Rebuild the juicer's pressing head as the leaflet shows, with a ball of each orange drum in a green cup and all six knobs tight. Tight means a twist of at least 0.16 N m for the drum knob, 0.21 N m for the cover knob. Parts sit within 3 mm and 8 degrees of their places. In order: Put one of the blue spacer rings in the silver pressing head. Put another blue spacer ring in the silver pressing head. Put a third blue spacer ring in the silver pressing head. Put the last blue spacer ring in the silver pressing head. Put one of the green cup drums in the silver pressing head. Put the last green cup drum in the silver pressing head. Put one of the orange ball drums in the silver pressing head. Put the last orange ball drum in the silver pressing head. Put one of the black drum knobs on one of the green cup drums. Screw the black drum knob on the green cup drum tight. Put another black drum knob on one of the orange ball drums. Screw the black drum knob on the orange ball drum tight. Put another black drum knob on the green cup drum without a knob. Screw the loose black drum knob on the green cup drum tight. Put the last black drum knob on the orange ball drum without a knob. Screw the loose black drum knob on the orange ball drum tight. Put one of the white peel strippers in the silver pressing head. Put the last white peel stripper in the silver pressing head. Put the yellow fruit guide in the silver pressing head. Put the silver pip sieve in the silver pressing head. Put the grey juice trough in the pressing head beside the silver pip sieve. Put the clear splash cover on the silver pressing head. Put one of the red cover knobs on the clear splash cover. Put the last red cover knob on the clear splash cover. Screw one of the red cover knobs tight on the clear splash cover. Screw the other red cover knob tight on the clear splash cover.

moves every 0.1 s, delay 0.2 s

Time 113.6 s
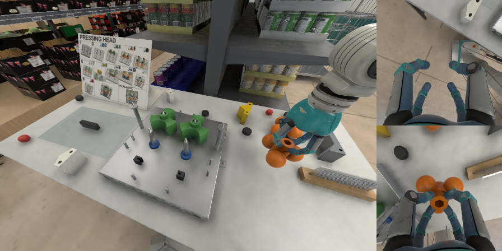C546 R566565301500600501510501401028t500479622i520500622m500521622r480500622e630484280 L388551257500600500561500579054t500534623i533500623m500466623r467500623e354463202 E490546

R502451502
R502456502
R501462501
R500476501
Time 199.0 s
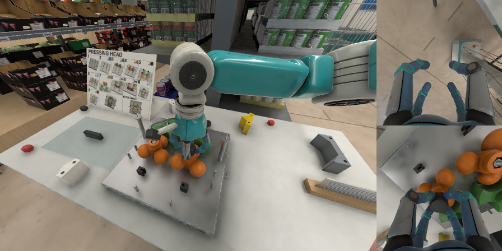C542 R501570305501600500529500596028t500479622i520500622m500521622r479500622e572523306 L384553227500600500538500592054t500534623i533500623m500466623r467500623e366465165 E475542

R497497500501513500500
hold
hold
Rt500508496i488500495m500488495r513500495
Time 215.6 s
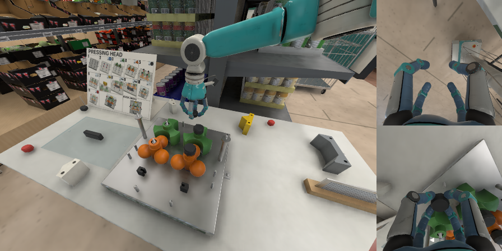C542 R503571348500600500479500402029t500480623i521500623m500522623r479500622e567496323 L384553227500600500538500592054t500534623i533500623m500466623r467500623e366465165 E475542

R466481482500466500500
R470489484499470500500
R475497486500475500500
R485505491500483501500
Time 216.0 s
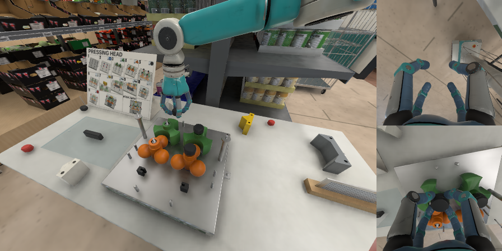C542 R488562340500600500532500405029t500480623i521500623m500522623r479500622e556491324 L384553227500600500538500592054t500534623i533500623m500466623r467500623e366465165 E475542

R494508496500491501500
R499505498
R500500499500499500500
hold
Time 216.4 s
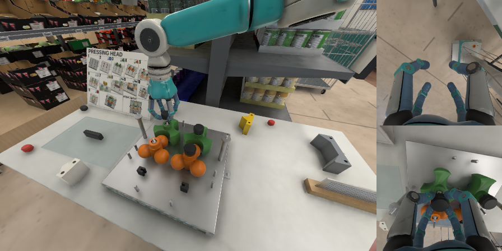C542 R481564336500600500556500417029t500480623i521500623m500522623r479500622e549492322 L384553227500600500538500592054t500534623i533500623m500466623r467500623e366465165 E475542

hold
R500501500t500517491i477500487m500475486r523500488
R499505500i478500488m500476487r522500489
R500507499t500516492i479500489m500477488
R500506499r521500490
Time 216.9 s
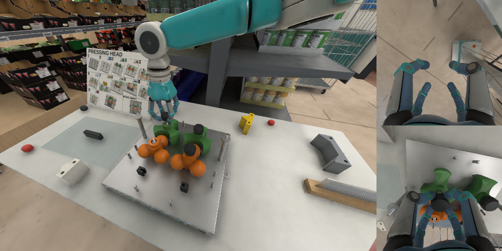C542 R480565336500600499557500418028t500480623i521500622m500522623r479500622e549492322 L384553227500600500538500592054t500534623i533500623m500466623r467500623e366465165 E475542

R501505499t500515492
R500504499i480500490m500478489r520500490
hold
hold
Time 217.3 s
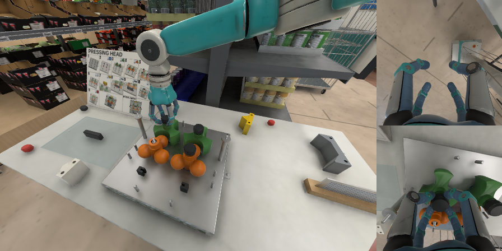C542 R480568336500600499557500418029t500480623i521500622m500522623r479500623e548494321 L384553227500600500538500592054t500534623i533500623m500466623r467500623e366465165 E475542

hold
R500500499500505500500
R500500500500512500500t500514494i481500491m500479490r519500491
R499500500500529500500
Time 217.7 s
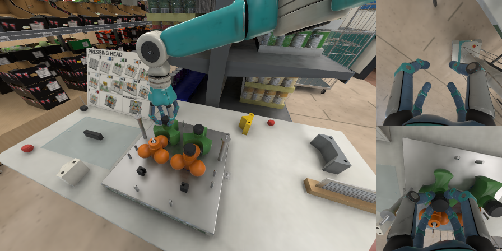C542 R480569336500600500556500417029t500481623i521500622m500523623r479500622e548494321 L384553227500600500538500592054t500534623i533500623m500466623r467500623e366465165 E475542

R499500499500545500500
R499500499500553500500i482501491
R499500499500554500500e500503499
R499500499500554500500
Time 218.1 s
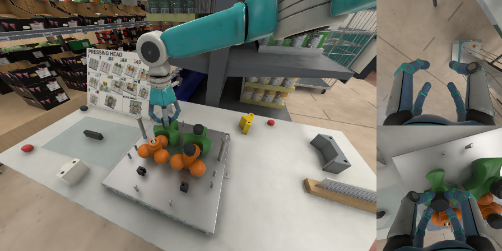C542 R480569336500600500511500401029t500480623i521500622m500523623r479500622e548496320 L384553227500600500538500592054t500534623i533500623m500466623r467500623e366465165 E475542

R498500499500555500500t500514493i481501491m499480490r518501492
R498500499500555500500
R498500499500555500500
R498500499500555500500
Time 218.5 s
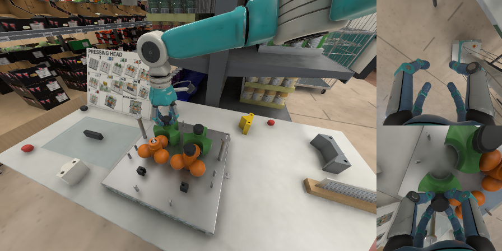C542 R480569336500600500437500422029t500480623i522500622m500522623r479500622e549498320 L384553227500600500538500592054t500534623i533500623m500466623r467500623e366465165 E475542

R497500499500555500500
R497499500500554500500
R497499500500555500500
R497499500500555501500e500506497
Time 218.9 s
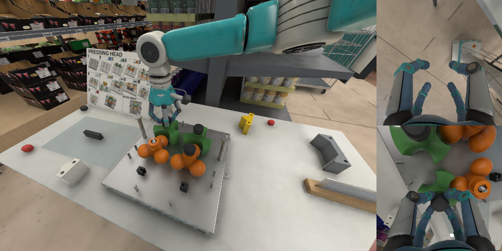C542 R481569336500600500400500491029t500480623i522500622m500522622r479500622e549501318 L384553227500600500538500592054t500534623i533500623m500466623r467500623e366465165 E475542

R497499500500555501500
R497499500500554500500
R497499501500555500500
R497499501501555500500
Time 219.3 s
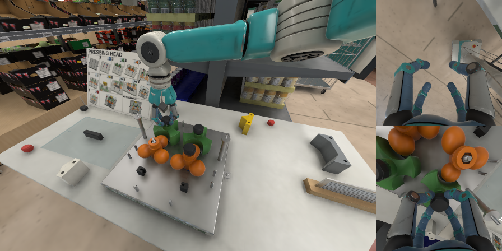C542 R481569336500600499424501565029t500480623i521500622m500522622r479500623e549504317 L384553227500600500538500592054t500534623i533500623m500466623r467500623e366465166 E475542

R497499501501554500500
R497499501501555501500
R497499501501555501500e498508494
R497499501500555501500
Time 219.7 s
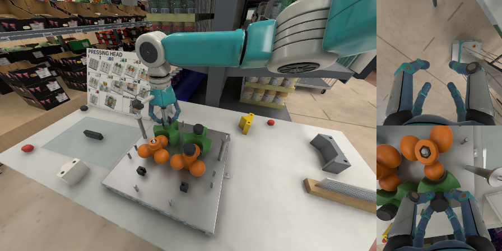C542 R481569336501600499493501600029t500480623i521500622m500522622r479500623e549509314 L384553227500600500538500592054t500534623i533500623m500466623r467500623e366465166 E475542

R497499502500555500500
R497499502500555500500i483500492m499481491
R497499501501551500500
R498499501501533501500
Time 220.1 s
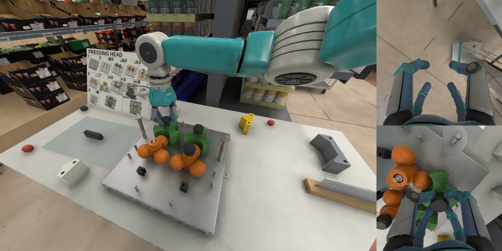C542 R481569336500600499566500575029t500480623i521500622m500522622r478500623e548513311 L384553227500600500538500592054t500534623i533500623m500466623r467500623e366465166 E475542

hold
hold
hold
R498498501500501500500t500507497i491500496m499490496r510500496
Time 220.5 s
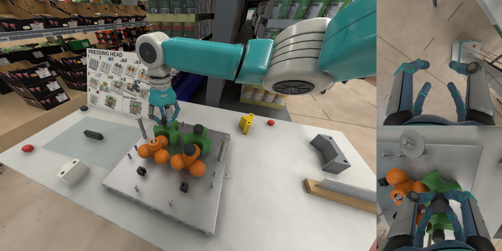C542 R481569336500600499590500544029t500480623i521500622m500522622r478500623e547516308 L384553227500600500538500592054t500534623i533500623m500466623r467500623e366465166 E475542

R498497501500498500500t500499500i499500500m500499500r501500500
R498497501501478500500t500498500i501500500m500501500r499500500e501493506
R498498501501456501500t500497500i503500500m500502500r498500500
R499498501500446501500t500496500i504500500m500503500r497500500
R500498500500444501500t500494500i506500500m500505499r496500499
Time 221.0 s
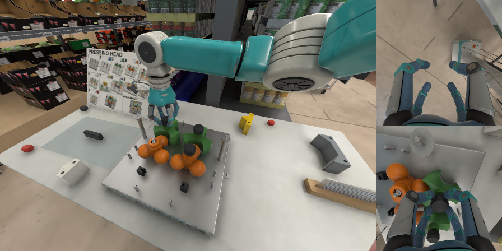C542 R480569336500600500578500562033t500479623i521500622m500525623r476500624e547515309 L384553227500600500538500592054t500534623i533500623m500466623r467500623e366465165 E475542

R501498500500443500500t500495500m500505500r496500499
R501499500500443500500i504500501m500502500
R501498500500444500500r499500500e502487509
R500498499500444501500t500499500
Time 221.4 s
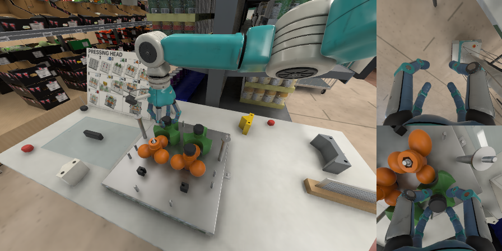C542 R480569336500600500507500600043t500472623i527500622m500529623r471500623e548510312 L384553227500600500538500592054t500534623i533500623m500466623r467500623e366465165 E475542

R500498499500444501500r501500500
R501499499500443500500
R501498499500443500500
R501498500500444500500
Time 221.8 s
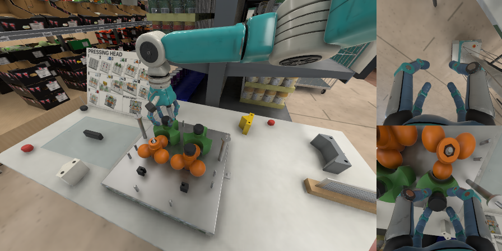C542 R480569336500600500431500573044t500471623i529500623m500529623r471500623e549506316 L384553227500600500538500592054t500534623i533500623m500466623r467500623e366465165 E475542

R500498500500444500500
R500498499500443500500
R501498499500444501500e500489505
R501498499500444501500
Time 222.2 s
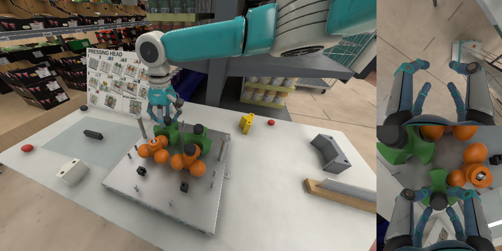C542 R480569336500600500400500497044t500471623i529500623m500529623r471500623e549502317 L384553227500600500538500592054t500534623i533500623m500466623r467500623e366465165 E475542

R501499500500443500500
R500498500500444500500
R500498499500444500500
R501498499500444501500
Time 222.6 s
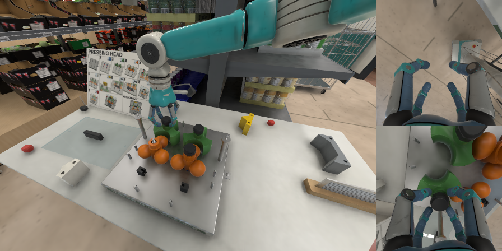C542 R480569336500600500435500424044t500471623i529500623m500529623r471500623e548499319 L384553227500600500538500592054t500534623i533500623m500466623r467500623e366465165 E475542

R501498499500443501500
R500498500500447500500t500504500i495500500m500497500r504500500
R500499499500467500500t500511500i489500500m500489500r511500500
R500498499500492500500t500503499i494500498m500495499r505500499
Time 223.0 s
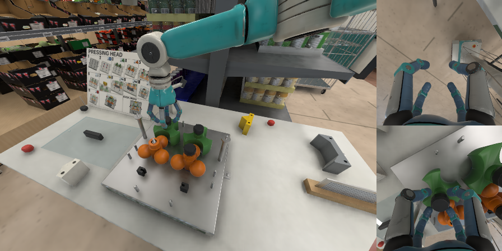C542 R480569336500600500511500401044t500471623i528500623m500529623r471500623e548496320 L384553227500600500538500592054t500534623i533500623m500466623r467500623e366465165 E475542

R500498499500522500500t500502500i499500499m500498500r502500500e500498501
R500498499500544500500t500502499i496500498m500497499r502500499
R500498499500554500500t500507498i489500497m500491497r509500497
R500498499500556500500t500511496i483500494m500485494r515500494
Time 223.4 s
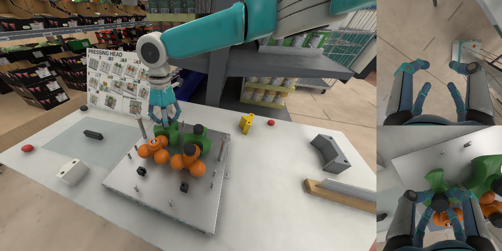C542 R480569336500600500508500400034t500477623i525500623m500524623r477500623e548495320 L384553227500600500538500592054t500534623i533500623m500466623r467500623e366465165 E475542

R499498499500557500500t500510496i483500493m500484494r514500494
R499498499500556499500t500511496i481500492m500484493r515500494
R498498499500556499500t500511495i481500491m500483492r515500493
R498498499500556500500
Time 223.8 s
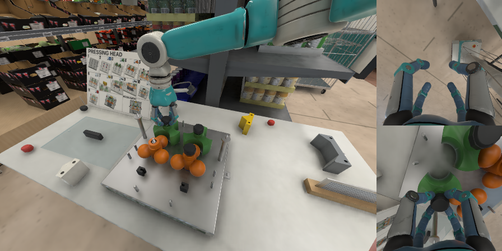C542 R480569336500600500432500427028t500480622i522500623m500522622r480500622e549498319 L384553227500600500538500592054t500534623i533500623m500466623r467500623e366465165 E475542

R498498499501557500500m500484493
R498498499501557500500e500506497
R497498499500556500500
R497498499500556501500
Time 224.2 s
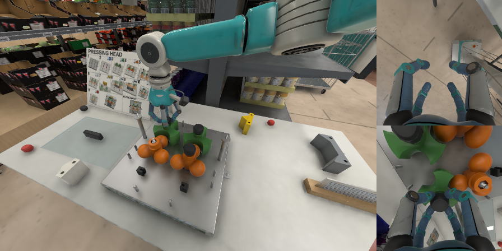C542 R481569336501600500400501501028t500480623i522500623m500521622r480500622e549502318 L384553227500600500538500592054t500534623i533500623m500466623r467500623e366465165 E475542

R497498500500556501500
R497497500500556500500
R497497500500556500500
R496497500501557500500e498507495
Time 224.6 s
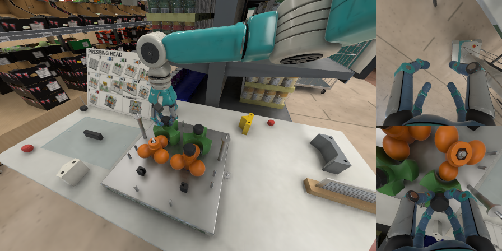C542 R481569336500600499433501574028t500479623i522500623m500521622r480500622e549505316 L384553227500600500538500592054t500534623i533500623m500466623r467500623e366465165 E475542

R496497500501557500500e498506495
R496497501501556501500
R496497501501556501500
R497497501500556501500
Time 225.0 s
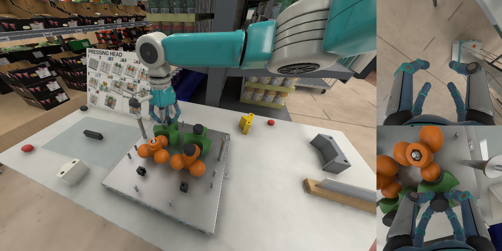C542 R481569335501600499510500600028t500480623i521500623m500521622r480500622e549509314 L384553227500600500538500592054t500534623i533500623m500466623r467500623e366465165 E475542

R497497501500556500500
R497497501500553500500
R497497501501534500500e497503497
R497497501501513501500t500512495i483499492r517499492
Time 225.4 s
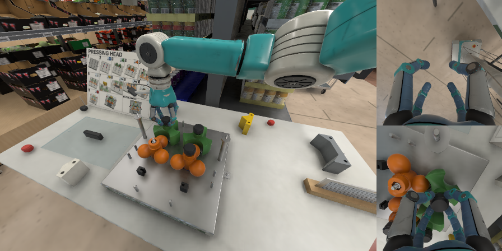C542 R481570335501600499579500561028t500480622i521500622m500522622r479500622e548514310 L384553227500600500538500592054t500534623i533500623m500466623r467500623e366465165 E475542

hold
hold
Rt500508496i487499494m500487494r513499494
R497497502500497500500t500503499i495500499m500495499r505500499
R497497502501477500500t500499500i501500500m500501500r499500500
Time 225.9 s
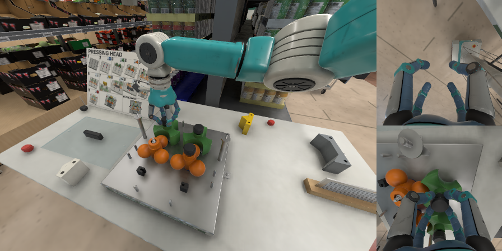C542 R481569335500600499590500543028t500480623i521500622m500522623r479500622e548515309 L384553227500600500538500592054t500534623i533500623m500466623r467500623e366465165 E475542

R498497501501456501500t500498500i502500500m500502500r498500500
R499498501500445501500t500496500i504500500m500502500r498500500
R500498501500442500500t500495500i505500500m500503499r498500499
R500498500500442500500t500494500i505500500m500504499r496500499
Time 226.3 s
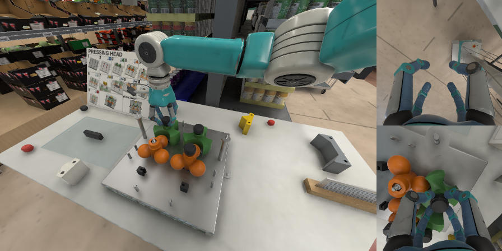C542 R480569336500600500566500575033t500479623i522500623m500525623r476500623e548513311 L384553227500600500538500592054t500534623i533500623m500466623r467500623e366465165 E475542

R501499501500442501500i504500500m500503500r497500499
R501499500500442501500e502487509
R501498499500443500500r499500500
R501497500500444500500t500499500
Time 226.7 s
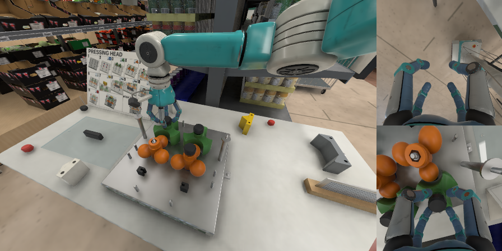C542 R480569336500600500486500599042t500473623i527500623m500528623r471500622e549509313 L384553227500600500538500592054t500534623i533500623m500466623r467500623e366465165 E475542

R500499499500443500500
R500499500500443500500
R501498500500444500500
R501498500500444501500
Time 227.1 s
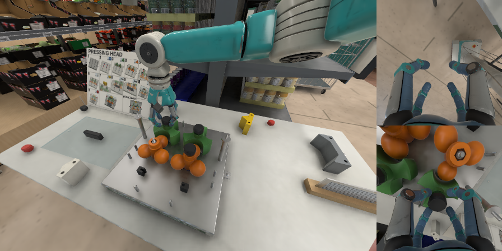C542 R480569336500600500417500556044t500472623i528500623m500529623r471500622e549505316 L384553227500600500538500592054t500534623i533500623m500466623r467500623e366465165 E475542

R501498499500444501500
R500498499500443500500
R500498499500443500500e498489505
R500499499500443500500
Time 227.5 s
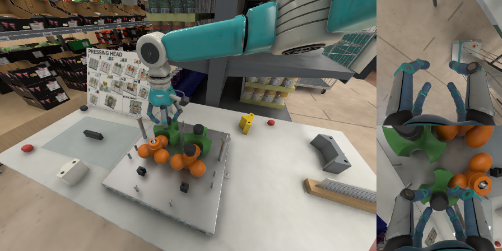C542 R480569336500600500403500477044t500471623i528500623m500529623r471500622e549502318 L384553227500600500538500592054t500534623i533500623m500466623r467500623e366465165 E475542

R501498500500444501500
R501498499500444501500
R501498500500444500500
R500498499500443500500
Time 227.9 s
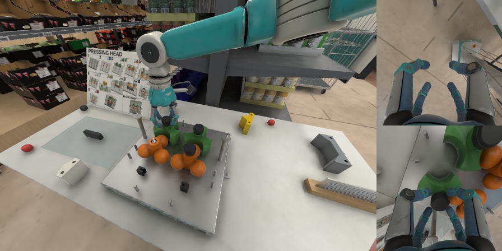C542 R480569336500600500451499413044t500471623i528500623m500529623r471500622e548498319 L384552227500600500538500592054t500534623i533500623m500466623r467500623e366465165 E475542

R500498499500447500500t500503500i497500500m500496500r503500500
R500498499500467500500t500511500i490500500m500489500r511500500
R500498500500493500500
R500499499500522500500t500501500i497500499m500496499r502500500e500498500
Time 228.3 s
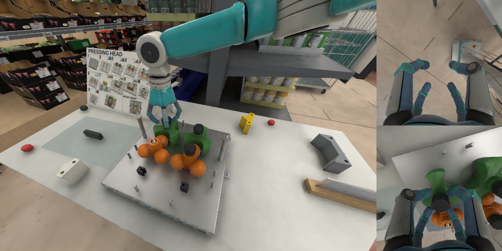C542 R480569336500600500526500404041t500473623i527500623m500527623r472500623e548495320 L384552227500600500538500592054t500534623i533500623m500466623r467500623e366465165 E475542

R500499499500544500500t500502497i491500495m500491495r504500497
R500499499500554500500t500507495i485500492m500485492r510500494
R499498500501555500500t500509495i484500492m500484492r513500493
R499497500501556500500i485500494r512500495
